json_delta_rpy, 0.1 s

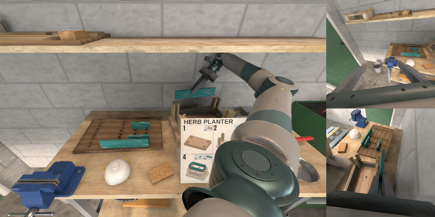R 443 -733 1119, 38 48 -79, 79 -62 0, 11. L 331 327 1397, 76 -34 -55, -42 -91 -2, 128. Base. Head -49 35. Camera 110 -68 1489, 54 -61 -57, -75 -66 0

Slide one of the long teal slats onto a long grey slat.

{"right": {"position": {"x": -2.0, "y": -1.2, "z": -4.1}, "grip": 0.00}}
